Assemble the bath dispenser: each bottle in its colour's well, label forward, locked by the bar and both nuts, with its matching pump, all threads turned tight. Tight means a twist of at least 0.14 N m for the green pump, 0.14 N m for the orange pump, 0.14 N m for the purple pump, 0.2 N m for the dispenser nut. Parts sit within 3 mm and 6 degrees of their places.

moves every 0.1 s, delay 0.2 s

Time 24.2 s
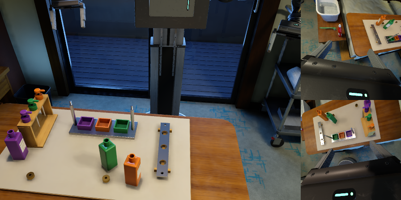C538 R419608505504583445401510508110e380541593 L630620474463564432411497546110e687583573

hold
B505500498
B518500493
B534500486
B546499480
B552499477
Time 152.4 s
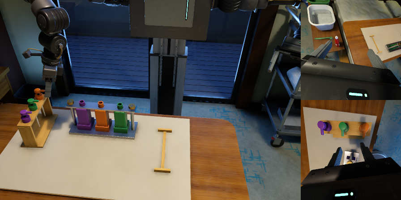C538 R398656463471595488464501593056e382562511 L616620436458564436415497553110e682583530

R484499499496466506500
R485501499495465506500e476524544
R486502498494466505500e475533551
R485505499493466504500e477538557
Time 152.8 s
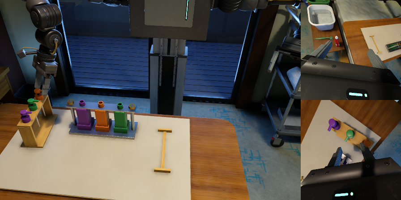C538 R392655462474591469425501567056e373568525 L616620436458564436415497553110e682583530

R485508500493466504500
R487512500493467503500
R490513499494470502500
R493512499495476501500
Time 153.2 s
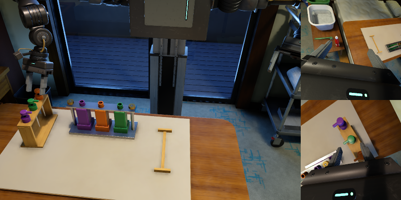C538 R386658462488587452404501527056e366581546 L616620436458564436415497553110e682583530

R495511499496483501500
R497507500497491501500
R499503501499496500500
hold
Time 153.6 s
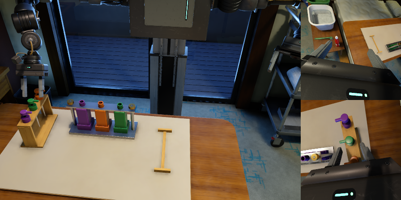C538 R384663462499584446400501502056e364586555 L616620436458564436415497553110e682583530

R501500500
hold
hold
hold
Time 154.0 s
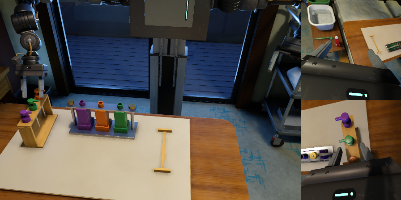C538 R384663462500584446400501501056e364586556 L616620436458564436415497553110e682583530

R500502499500500500492
R500504497
R500508494
R500512491
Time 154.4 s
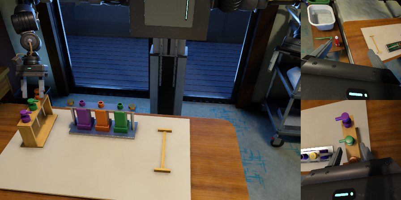C538 R384663462500584446400501501056e364586555 L616620436458564436415497553110e682583530

R500514490500499501500
R500513490
R500510493
R500506495
